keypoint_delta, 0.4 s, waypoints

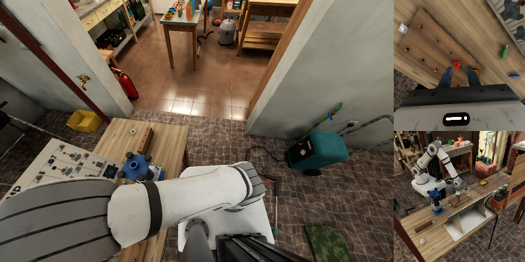R -334 709 -85, 1 100 0, -64 0 77, 35. Base. Camera 788, 0 85 52, 100 0 0

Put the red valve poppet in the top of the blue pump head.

R505508498497500503504500496 B500500500
